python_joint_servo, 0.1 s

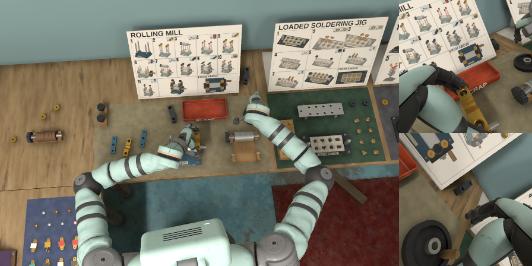R joints 58 53 -48 88 62 -89 73, 620 -293 72, -2 -21 -98, 99 -11 0, 81, tips 13 -10 103, 18 88 105, 3 89 105. L joints 65 31 -53 113 62 -94 119, 484 -52 142, -2 -47 -88, -100 2 1, 66, tips 13 0 105, 18 -78 106, 4 -79 105. Torso joints 227. Base. Camera 99 -22 1364, 32 -3 -95, -8 -100 1
right.servo_j([1.018, 0.926, -0.833, 1.539, 1.077, -1.554, 1.278])
right.gripper.move(0.081)
right.move_thumb(0.013, -0.010, 0.103)
right.move_index(0.018, 0.088, 0.105)
right.move_middle(0.003, 0.089, 0.105)
left.servo_j([1.127, 0.534, -0.929, 1.971, 1.079, -1.634, 2.074])
left.gripper.move(0.066)
left.move_thumb(0.013, 0.000, 0.105)
left.move_index(0.018, -0.078, 0.106)
left.move_middle(0.004, -0.079, 0.105)
torso.move(0.227)
base.move(0.000, 0.000, 0.000)

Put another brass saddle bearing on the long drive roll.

right.servo_j([1.018, 0.925, -0.833, 1.538, 1.076, -1.554, 1.278])
right.move_thumb(0.013, -0.011, 0.103)
right.move_index(0.018, 0.089, 0.104)
right.move_middle(0.004, 0.089, 0.105)
left.servo_j([1.123, 0.537, -0.929, 1.975, 1.078, -1.633, 2.075])
left.gripper.move(0.051)
left.move_thumb(0.014, -0.027, 0.104)
left.move_index(0.018, -0.060, 0.106)
left.move_middle(0.004, -0.069, 0.104)
